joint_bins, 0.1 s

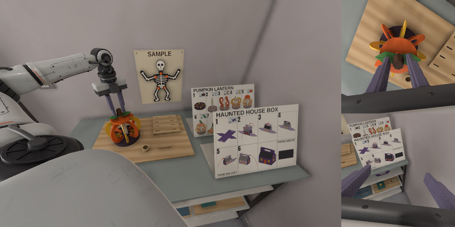R joints 79 104 -16 112 -48 89 7, 311 -353 512, 69 46 -57, 48 -87 -12, 128. L joints 67 110 -60 98 -81 97 85, 260 605 198, -1 0 -100, 100 7 -1, 38. Torso joints 402. Base. Head 47 36. Camera 129 64 537, 55 60 -58, 74 -68 0

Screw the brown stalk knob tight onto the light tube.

128 128 128 128 128 128 128 255 126 128 129 128 128 128 149 0 128 128 128 128 128 128
